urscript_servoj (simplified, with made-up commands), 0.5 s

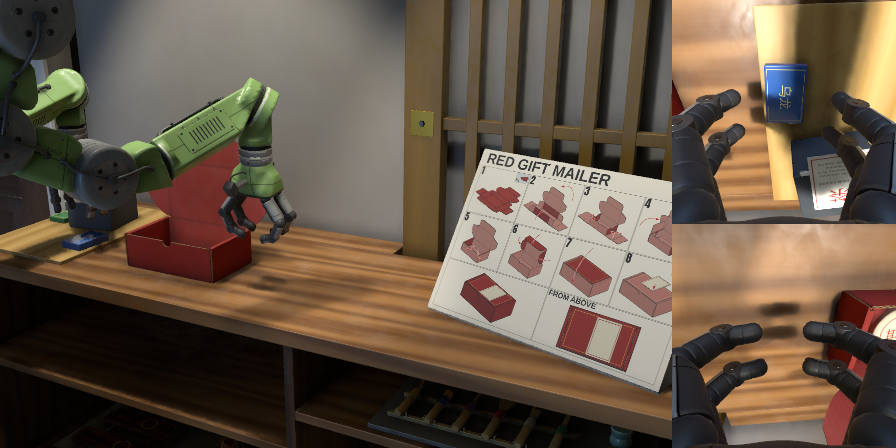R joints 19 -24 73 60 56 -136 -58, 463 -303 102, 7 7 -99, -3 100 7, 32, tips 18 -24 130, 18 23 130, -18 24 131, -18 -23 130. L joints -4 -22 78 49 48 -133 -40, 480 171 93, 0 1 -100, 5 100 1, 81, tips 19 50 147, 18 -47 147, -18 -47 147, -18 47 147. Torso joints 756. Base. Camera -675 -1100 572, 83 46 -31, 48 -88 -2
right: servoj([0.3268, -0.4164, 1.2821, 1.0417, 0.9816, -2.3667, -1.0097])
right: rq_move(191)
right: set_thumb([0.018, -0.024, 0.130])
right: set_index([0.018, 0.023, 0.130])
right: set_middle([-0.018, 0.024, 0.131])
right: set_ring([-0.018, -0.023, 0.130])
left: servoj([-0.0718, -0.3848, 1.3554, 0.8611, 0.8449, -2.3195, -0.6993])
left: rq_move(90)
left: set_thumb([0.019, 0.050, 0.147])
left: set_index([0.018, -0.047, 0.147])
left: set_middle([-0.018, -0.047, 0.147])
left: set_ring([-0.018, 0.047, 0.147])
set_torso([0.756])
set_base([0.000, 0.000, 0.0000])

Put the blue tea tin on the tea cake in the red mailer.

right: set_thumb([0.018, -0.025, 0.130])
right: set_ring([-0.018, -0.024, 0.130])
left: servoj([-0.0709, -0.3728, 1.2919, 0.8817, 0.8028, -2.2522, -0.7602])
left: rq_move(111)
left: set_thumb([0.019, 0.045, 0.147])
left: set_index([0.018, -0.043, 0.147])
left: set_middle([-0.018, -0.043, 0.147])
left: set_ring([-0.018, 0.043, 0.147])
set_base([0.000, 0.000, -0.0001])
